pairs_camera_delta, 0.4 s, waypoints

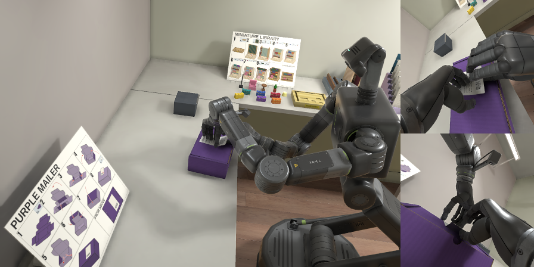R 109 12 1380, -90 10 43, -31 -83 -46, 25, tips 15 23 125, 21 63 125, 4 63 125, -13 64 121, -27 65 109. L 61 30 1375, -8 88 47, 12 48 -87, 43, tips 15 -18 124, 21 -77 126, 4 -76 126, -12 -76 122, -27 -78 109. Base. Camera 1658, 9 -83 -56

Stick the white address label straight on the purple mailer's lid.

R: position x=+17 y=+2 z=-3 rotation rx=+0.0 ry=+0.1 rz=+0.0 grip=-4 thumb thumb_x=-2 thumb_y=+5 thumb_z=+0 index index_x=+0 index_y=+0 index_z=+0 middle middle_x=+0 middle_y=+0 middle_z=+0 ring ring_x=+0 ring_y=+0 ring_z=+0 little little_x=+0 little_y=+0 little_z=+0 | L: position x=+0 y=+3 z=+1 rotation rx=-0.5 ry=+0.0 rz=-0.3 grip=+1 thumb thumb_x=+0 thumb_y=+0 thumb_z=+0 index index_x=+0 index_y=-1 index_z=+0 middle middle_x=+0 middle_y=+0 middle_z=+0 ring ring_x=+0 ring_y=+0 ring_z=+0 little little_x=+0 little_y=+0 little_z=+0 | base forward=+0 left=+0 turn_left=+0.0
